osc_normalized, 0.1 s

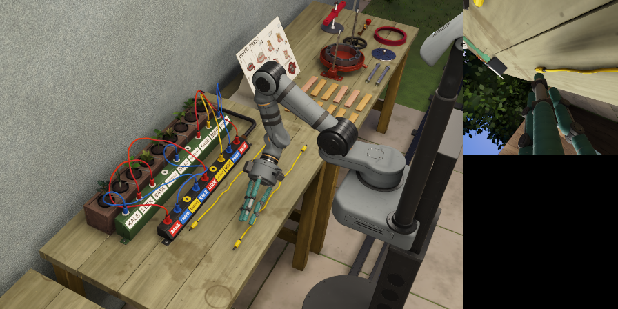R 402 265 58, -7 85 -52, 8 -52 -85, 26. Base. Camera -121 1398 1417, 35 -67 -66, -87 -49 3

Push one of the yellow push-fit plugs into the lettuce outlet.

[-0.012, 0.014, -0.020, 0.000, 0.023, -0.015, 0.60, 0.000, 0.000, 0.000]
